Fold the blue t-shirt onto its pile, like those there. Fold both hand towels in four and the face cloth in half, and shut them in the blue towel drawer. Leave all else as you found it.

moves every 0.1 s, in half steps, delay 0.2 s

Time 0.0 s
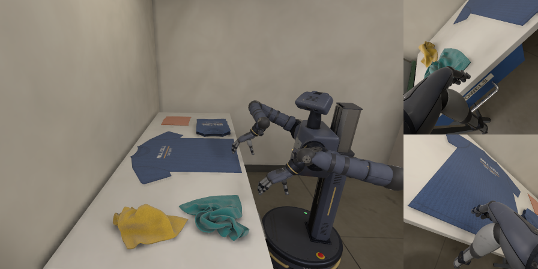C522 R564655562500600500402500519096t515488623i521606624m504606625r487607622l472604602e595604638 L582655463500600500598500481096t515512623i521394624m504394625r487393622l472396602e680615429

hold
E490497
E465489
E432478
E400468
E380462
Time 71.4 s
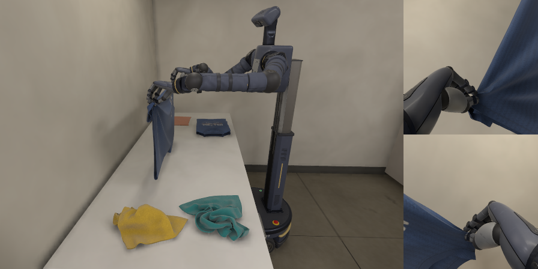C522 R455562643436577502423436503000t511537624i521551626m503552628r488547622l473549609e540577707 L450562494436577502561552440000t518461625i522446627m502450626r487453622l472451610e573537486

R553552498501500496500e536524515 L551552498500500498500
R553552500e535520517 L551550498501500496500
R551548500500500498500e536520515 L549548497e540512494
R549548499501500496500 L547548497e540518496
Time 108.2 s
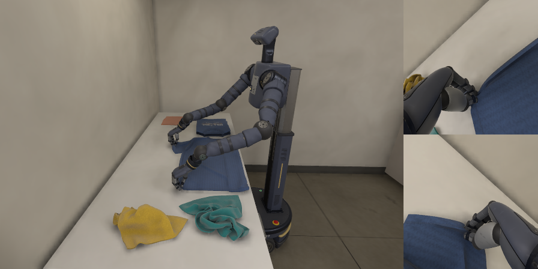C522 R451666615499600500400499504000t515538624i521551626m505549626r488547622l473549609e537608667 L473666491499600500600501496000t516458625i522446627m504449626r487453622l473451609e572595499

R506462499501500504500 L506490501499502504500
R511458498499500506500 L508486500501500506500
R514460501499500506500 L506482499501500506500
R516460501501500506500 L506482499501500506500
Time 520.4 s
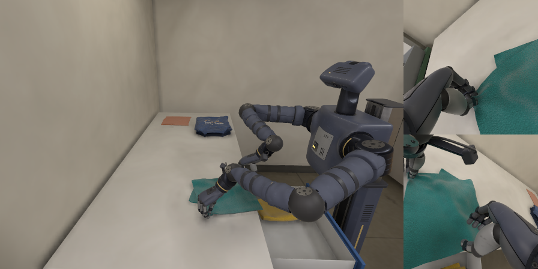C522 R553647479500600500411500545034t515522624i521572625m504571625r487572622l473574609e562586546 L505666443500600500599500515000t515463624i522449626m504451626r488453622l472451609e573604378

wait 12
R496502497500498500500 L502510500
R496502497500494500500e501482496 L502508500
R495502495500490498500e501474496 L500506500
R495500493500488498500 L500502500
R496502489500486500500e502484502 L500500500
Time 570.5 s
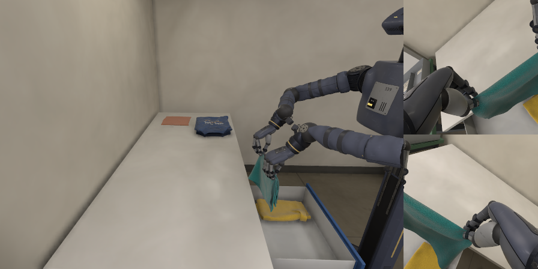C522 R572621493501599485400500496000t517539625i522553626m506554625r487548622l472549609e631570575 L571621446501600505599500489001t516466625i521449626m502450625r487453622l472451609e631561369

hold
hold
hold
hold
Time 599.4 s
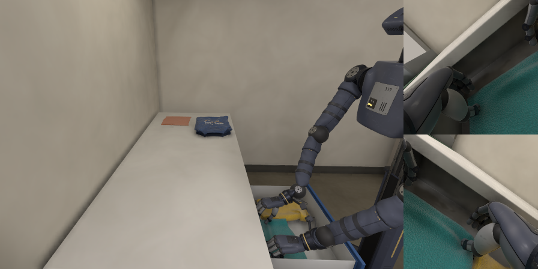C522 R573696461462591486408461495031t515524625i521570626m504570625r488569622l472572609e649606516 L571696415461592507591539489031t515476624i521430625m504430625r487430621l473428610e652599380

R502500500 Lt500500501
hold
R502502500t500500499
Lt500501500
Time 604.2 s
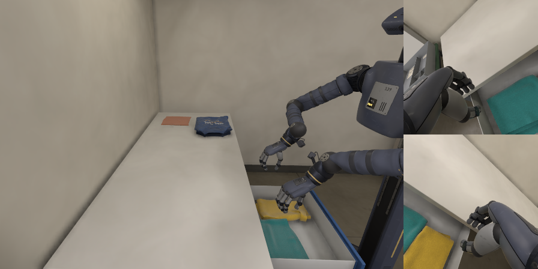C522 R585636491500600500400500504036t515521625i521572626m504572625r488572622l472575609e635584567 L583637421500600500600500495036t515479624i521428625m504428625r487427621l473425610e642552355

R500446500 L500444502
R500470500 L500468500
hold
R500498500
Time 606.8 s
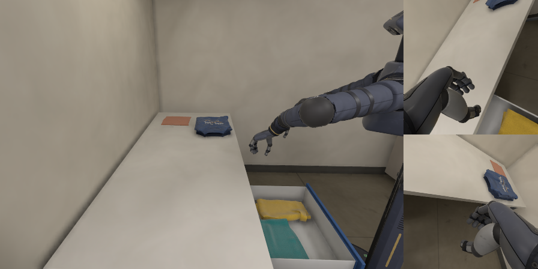C522 R622625566500600500424500565036t515521625i521572626m504572625r488572622l472575609e708580597 L577625513500600500576499434036t515479624i521428625m504428625r487427621l473425610e583547422

B500500415
B500500417
B500500420
B500500423
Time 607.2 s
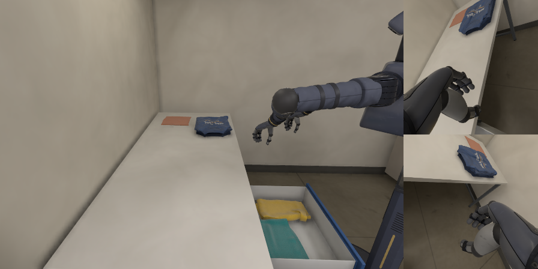C522 R648625585500600500443500582036t515521625i521572626m504572625r488572622l472575609e738580594 L591625545500600499557499418036t515479624i521428625m504428625r487427621l473425610e573547456

B500500426
B500500431
B500500436
B500500441
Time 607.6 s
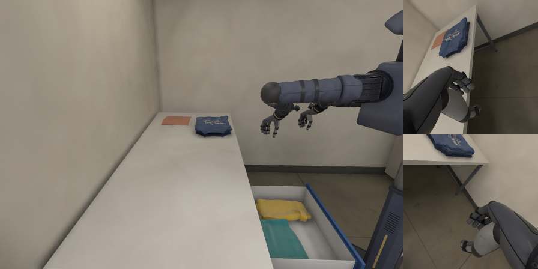C522 R674625596500600500462500593036t515521625i521572626m504572625r488572622l472575609e764580585 L609625570500600499537499407036t515479624i521428625m504428625r487427621l473425610e573547487

B500500447
B500500453
B500500460
R498500499 L499500497 B500500466
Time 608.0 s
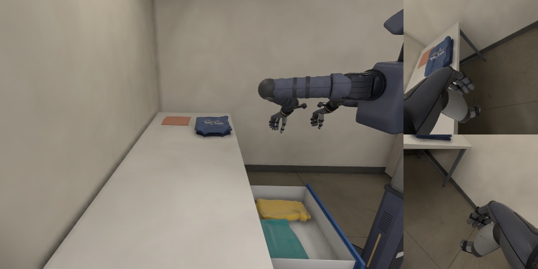C522 R694625600500600500478500597036t515521625i521572626m504572625r488572622l472575609e781580575 L626625585500600499522499402036t515479624i521428625m504428625r487427621l473425610e576547509

B500500474
B500500481
R498498499 L498500499 B500500489
R496498499 L496500499
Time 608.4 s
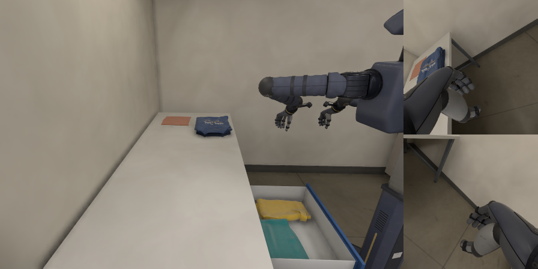C522 R705625601500600500486500599036t515521625i521572626m504572625r488572622l472575609e789580568 L636625592500600499513499401036t515479624i521428625m504428625r487427621l473425610e580547520

hold
hold
hold
hold
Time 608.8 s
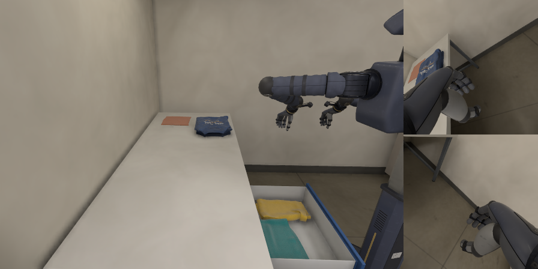C522 R705625601500600500487500599036t515521625i521572626m504572625r488572622l472575609e790580568 L636625592500600499513499401036t515479624i521428625m504428625r487427621l473425610e580547521

hold
B503500500
B511500500
B522500500
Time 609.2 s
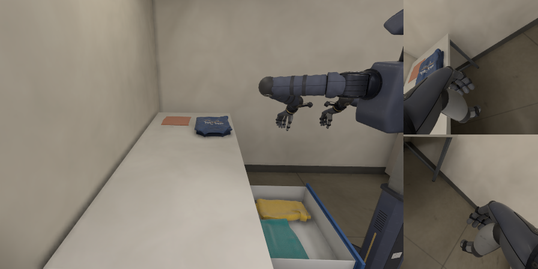C522 R705625601500600500487500599036t515521625i521572626m504572625r488572622l472575609e789580568 L636625592500600500513500401036t515479624i521428625m504428625r487427621l473425610e580547521

B533500500
B542500500
B550500500
B557500500
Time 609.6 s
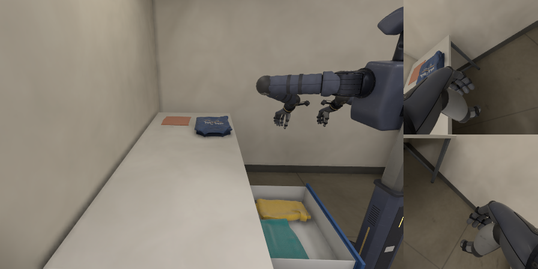C522 R703624611500600501487499599036t515521625i521572626m504572625r488572622l472575609e788580576 L634625602500600500513500401036t515479624i521428625m504428625r487427621l473425610e578547529

B562500500
B566500500
B568500500
B568500500
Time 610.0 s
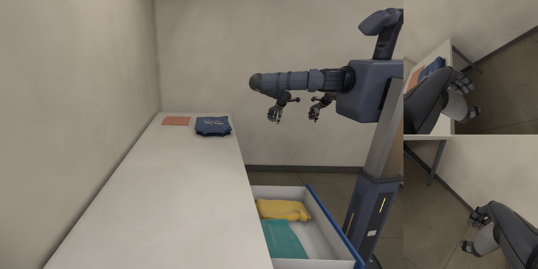C522 R699625640500600500487500599036t515521625i521572626m504572625r488572622l472575609e783580607 L630625631500600500513500401036t515479624i521428625m504428625r487427621l473425610e573547559

B566500499
B563500499
B558500500
B552500500
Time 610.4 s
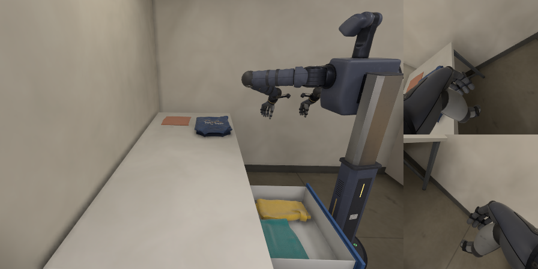C522 R694625669500600500487500599036t515521625i521572626m504572625r488572622l472575609e778580635 L625625659500600499512499401036t515479624i521428625m504428625r487427622l473425610e569547588

B544500500
B535500500
B525500500
B514500500
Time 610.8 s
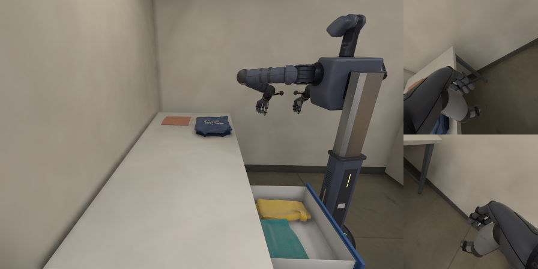C522 R691625688500600500487500599036t515521625i521572626m504572625r488572622l472575609e775580654 L622626679500600499512499401036t515479624i521428625m504428625r487427621l473425610e565547607

B506500501
B505500505
B511500511
B518500518
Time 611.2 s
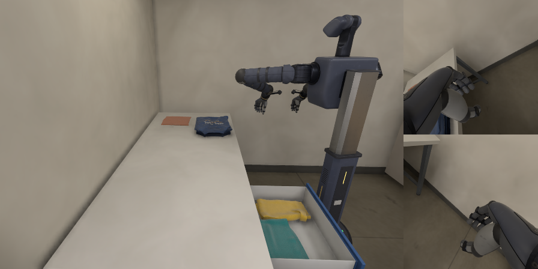C522 R690625692500600500487500599036t515521625i521572626m504572625r488572622l472575609e774580658 L621625682500600499513499401036t515479624i521428625m504428625r487427621l473425610e565547611

B525500524
R497504507 B531501530
L497502501 B537501536
R496498498 B543502541
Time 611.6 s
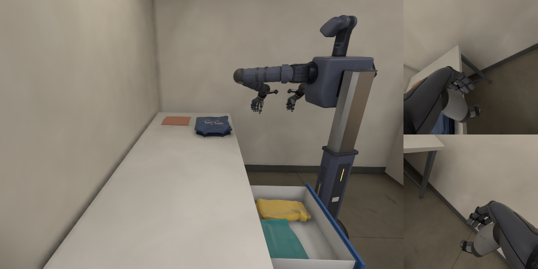C522 R679625701500600500480500598036t515521625i521572626m504572625r488572622l472575609e765580674 L611625687500600499520500402036t515479624i521428625m504428625r487427621l473425610e560547612

B549502546
B553502551
L496502502 B558503554
B562503559
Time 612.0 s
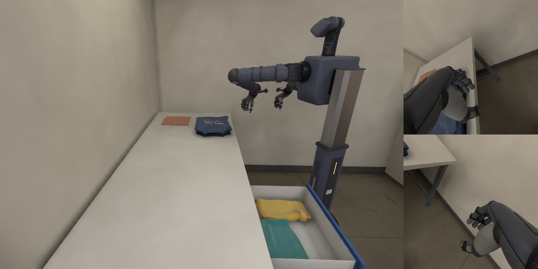C522 R656624717500600500467500594036t515521625i521572626m504572625r488572622l472575609e745580702 L590625694500600500533500405036t515479624i521428625m504428625r487427621l473425610e550547612

B565504561
B568504564
B570504566
R497502500 B572505567
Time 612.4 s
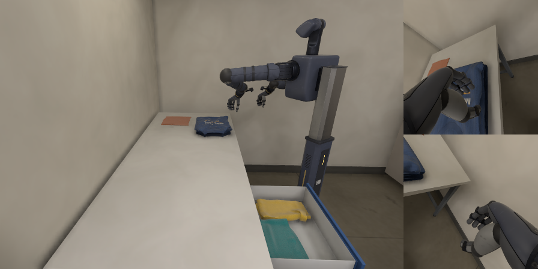C522 R621625734500600500450500586036t515521625i521572626m504572625r488572622l472575609e712580736 L561625699500600499550500413036t515479624i521428625m504428625r487427621l473425610e536547611

B572505569
B573505568
B572505567
B571505566
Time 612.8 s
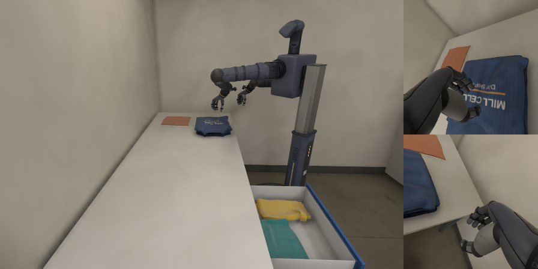C522 R579625745500600500433500574036t515521625i521572626m504572625r488572622l472575609e668580765 L528625698500600499566499425036t515479624i521428625m504428625r487427621l473425610e522547607

B569504564
B567504562
B565504561
R501498497 B561504557
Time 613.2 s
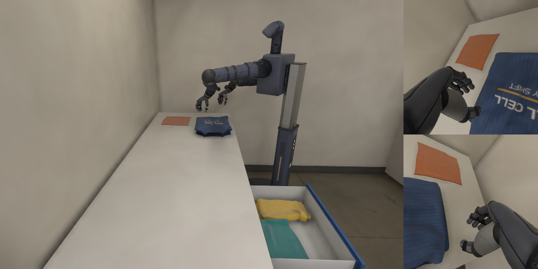C522 R543625748500600500421500562036t515521625i521572626m504572625r488572622l472575609e632580781 L501625693500600500578499438036t515479624i521428625m504428625r487427621l473425610e512547603

B557503552
B552503548
B547503544
B541502538
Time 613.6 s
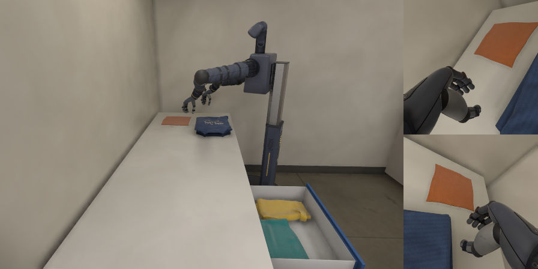C522 R504625743500600500411500546036t515521625i521572626m504572625r488572622l472575609e579580794 L472625681501600500589499454036t515479624i521428625m504428625r487427621l473425610e499547594

R504498499 L502498500 B535502531
B529502527
B523501521
B517501513
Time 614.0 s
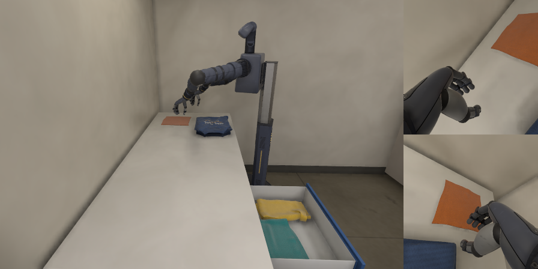C522 R484625738500600500407500537036t515521625i521572626m504572625r488572622l472575609e558580795 L459625673501600500593499463036t515479624i521428625m504428625r487427621l473425610e495547590

R504498502 L504498503 B510501508
hold
R504498502
hold
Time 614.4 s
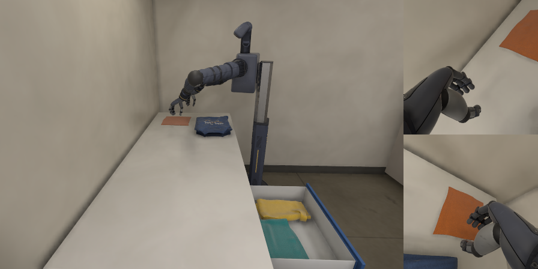C522 R476625736500600500406500534036t515521625i521572626m504572625r488572622l472575609e545580796 L453625671501600500594499466036t515479624i521428625m504428625r487427621l473425610e491547588

hold
hold
hold
hold
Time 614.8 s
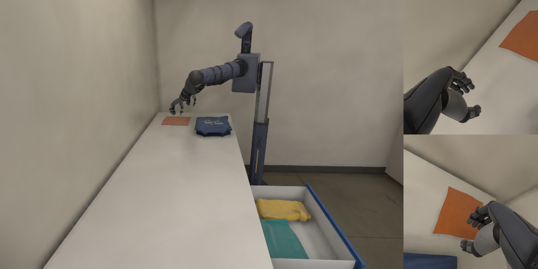C522 R477625736500600500406500533036t515521625i521572626m504572625r488572622l472575609e545580796 L454625670500600500594500466036t515479624i521428625m504428625r487427621l473425610e492547588

hold
R484504518496492500500 L497504530502496500500 B500500500
R466512536494484501500 L492512561502490500500
R453518551492480501500 L490516581502488500500
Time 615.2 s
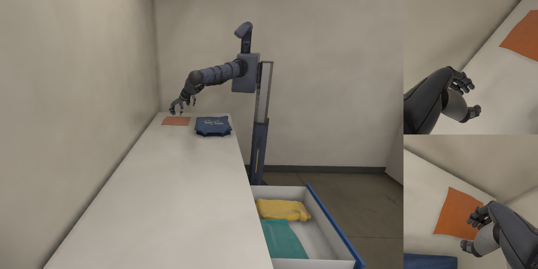C522 R476625737500600499405500531036t515521625i521572626m504572625r488572622l472575609e546579797 L454625672500600500595500467036t515479624i521428625m504428625r487427621l473425610e491548590

R452520557490478501500 L487518590502486500500e461524587
R450520558490478503500 L488518594502486500500e464524596
R448520558490476503500 L490520596504486500500e470526600
R448522560490476503500 L490522594504486500500
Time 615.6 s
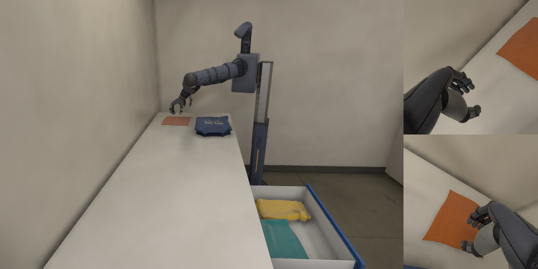C522 R465629748500600493401501516036t515521625i521572626m504572625r488572622l472575609e550576802 L451629691501600502597499477036t515479624i521428625m504428625r487427621l473425610e482553608

R446524560490478503500 L486524594502486502500
R450528562492482503500 L485526590502488502500
R456530559492484503500 L487530582502490500500e501526588
R465530552 L485530570502494500500e506522576
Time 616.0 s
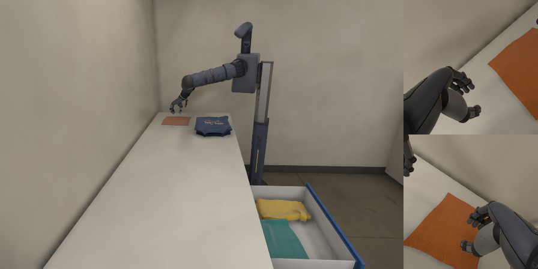C522 R454635760501599487400501499036t515521625i521572626m504572625r488572622l472575609e549574804 L448635711501600504599500487036t515479624i521428625m504428625r487427621l473425610e479560629

R473530547498496502500 L486530558e509522567
R479532544 L485532550e512522559
R481534546500500500500 L483534546e514522557
R482538542 L482538542e518524552
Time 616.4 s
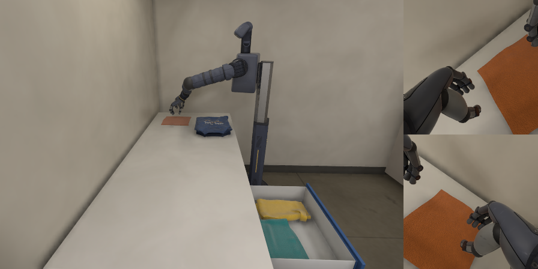C522 R448641771501599484400500494036t515521625i521572626m504572625r488572622l472575609e547574801 L445641725501600505599499489036t515479624i521428625m504428625r487427621l473425610e481565645

R484538540 L484536538e519524550
R487536532 L487536530e519522544
R493534525 L490534523
R496532515 L494532515
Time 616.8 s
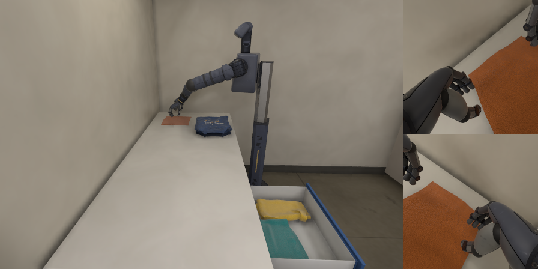C522 R444649780501599484400500495036t515521625i521572626m504572625r488572622l472575609e543577797 L442650733501600505599499489036t515479624i521428625m504428625r487427621l473425610e485570656

R499528508 L497528508
R500526504 L498526502
R500524502 L500524502
R500524500 L500522502
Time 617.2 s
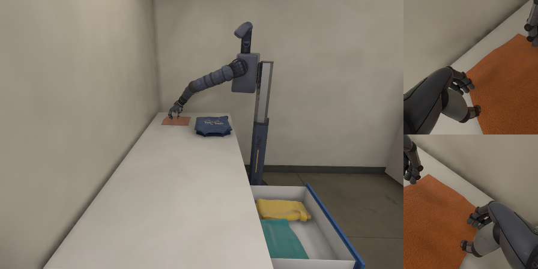C522 R444656782501599484400500495036t515521625i521572626m504572625r488572622l472575609e542580793 L441656735501600505599499489036t515479624i521428625m504428625r487427622l473425610e488574660

R500522502 L502520500
R500518502 L502518500
R500516502 L500516502
R500514500 L500516502
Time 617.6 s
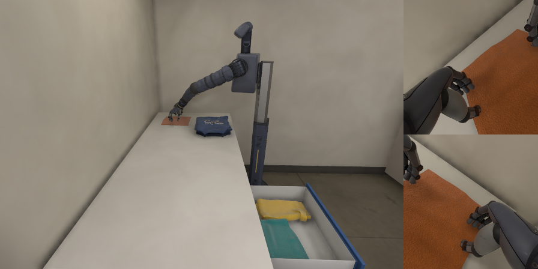C522 R444661782501599484400500495036t515521625i521572626m504572625r488572622l472575609e540582789 L441661736501600505599499489036t515479624i521428625m504428625r487427621l473425610e490576662

R500514498 L500514500
R500512500 L500510500
R500510500 L500508500
hold
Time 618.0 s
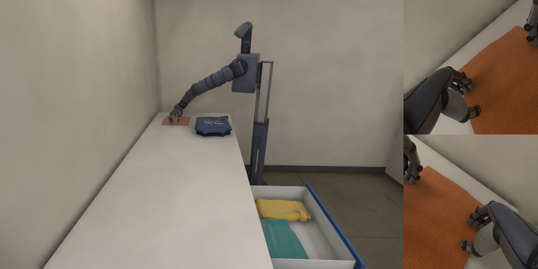C522 R444664782501599484400500495036t515521625i521572626m504572625r488572622l472575609e539584787 L441664736501600505599500489036t515479624i521428625m504428625r487427621l473425610e492578664

hold
L500500498
hold
hold
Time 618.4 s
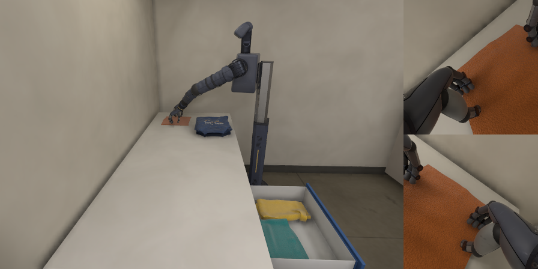C522 R444664782501599484400500495036t515521625i521572626m504572625r488572622l472575609e539584786 L441664736501600505599500489036t515479624i521428625m504428625r487427621l473425610e493578664

hold
R500502500 L500502500
R500504500 L498506500
R502508498 L498508502
R502508500 L498510502
R500508500 L500510500
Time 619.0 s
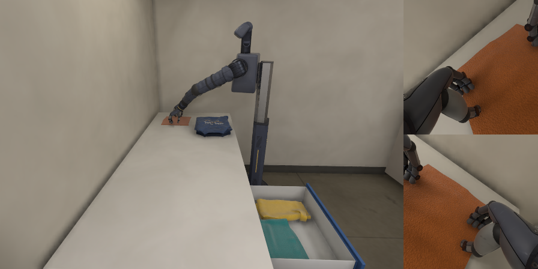C522 R444665782501599484400500495036t515521625i521572626m504572625r488572622l472575609e539584785 L440665736501600505599500489036t515479624i521428625m504428625r487427621l473425610e493579665

R500508498 L500508500
L500510500
R500508498
Rr500501500 L500508500500500500500m500499501
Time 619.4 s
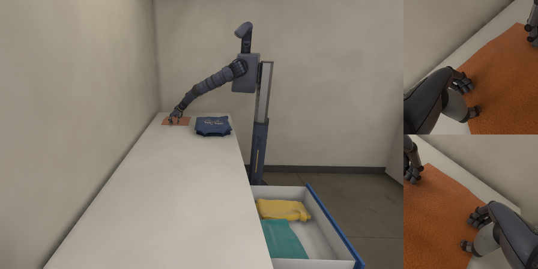C522 R444666782500599484400500495036t515521625i521572626m504572625r488572622l472575609e538585784 L440666736501600505599500489036t515479624i521428625m504428625r487427621l473425610e494580666

hold
R502508498 Li500500501
Rr499501500
hold
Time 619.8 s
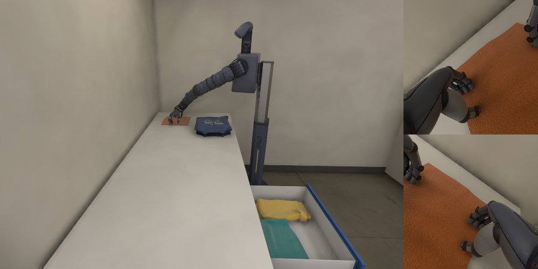C522 R444666782500599484400499495036t515521625i521572626m504572625r488572622l472575609e538585784 L440666736500600505599500489036t515479624i521428625m504428625r487427621l473425610e494580666

Rm500501501
Rr500501500 Li500499500
R500510500t500506500i500494500m500496501r500495500l501495500 L500510500t500495500i500507500m500504501r500505500l500504500
hold
Ri500494500m500495500r500495500l500495500 Lt500495500i500507499m500505500r500505500
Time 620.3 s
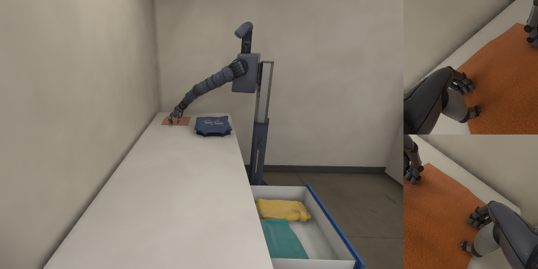C522 R444666782500599484400499495034t515522625i521571626m504571625r487572622l472574609e538585784 L440666736500600505599500489035t515478625i521429626m504429625r487428622l473426610e494580666

Rt500505500i500494500m500495500r500495500l500495500 Lt500495500i500508499m500505500r500505500l500505500
Rt500505500i500494500m500495500r500495500l500495500 Lt500495500m500505500r500505500
Rt500505500i500494500r500495500l500495500 Lt500495500m500504500r500505500l500505500
R502512500t500505500i500494500m500496501r500495500l500494500 Lt500494500i500505500m500504500r500505500l500506500
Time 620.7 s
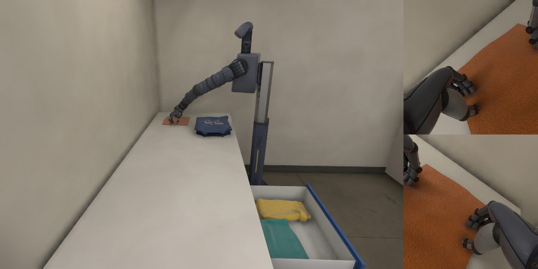C522 R444666782500599484400499495021t515528625i521563626m504564625r487565622l472567609e538585783 L440666736500600505599500489021t515473625i521438625m504436625r487435622l473432610e494580666

Rt500505500i500494500m500496501r500495500l500494500 Lt500494499m500504500r500505500l500506500
Rt499506500i500493500m500496501r500495500l500494500 Lt500494500i500505500m500504501r500505500l500506500
Rt499506499i500493499m500496500r500495500l500494500 L500512498t500494500i500505500m500504501r500505500l500506500
Rt499506500i500493499m500496501r500495500l500494500 Li500505500m500504501r500505500l500506500
